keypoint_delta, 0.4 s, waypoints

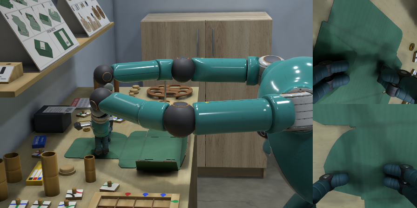R -196 628 1676, 0 100 1, -9 1 -100, 51, tips 0 -32 129, 12 36 133, -12 36 133. L -214 606 1562, -15 82 55, -21 -57 79, 47, tips 0 33 129, 12 -31 131, -12 -30 130. Base. Camera 635, -1 29 96, 100 3 0

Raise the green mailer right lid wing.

R505492553498505476498495485t500500500i500496497m500496498 L499510499502502496500497503t500500500i500500500m500499501 B500500500
